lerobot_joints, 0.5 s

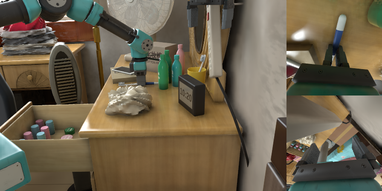R joints 0 34 86 -23 62 11, 670 -357 1025, 0 0 -100, 0 -100 0, 94. L joints -13 78 54 -24 55 -21, 804 51 732, 1 0 -100, -76 -65 0, 13. Camera -8 -739 1115, 67 65 -37, 68 -73 -5
{"right_j1.pos": 0.3, "right_j2.pos": 33.9, "right_j3.pos": 85.7, "right_j4.pos": -22.8, "right_j5.pos": 62.3, "right_j6.pos": 10.7, "right_grip.pos": 100, "left_j1.pos": -13.3, "left_j2.pos": 78.0, "left_j3.pos": 53.7, "left_j4.pos": -24.0, "left_j5.pos": 55.0, "left_j6.pos": -20.9, "left_grip.pos": 14}

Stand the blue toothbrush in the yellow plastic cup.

{"right_j1.pos": 0.3, "right_j2.pos": 33.9, "right_j3.pos": 85.7, "right_j4.pos": -22.8, "right_j5.pos": 62.3, "right_j6.pos": 10.7, "right_grip.pos": 100, "left_j1.pos": -14.1, "left_j2.pos": 74.7, "left_j3.pos": 53.7, "left_j4.pos": -20.7, "left_j5.pos": 58.8, "left_j6.pos": -20.9, "left_grip.pos": 0}
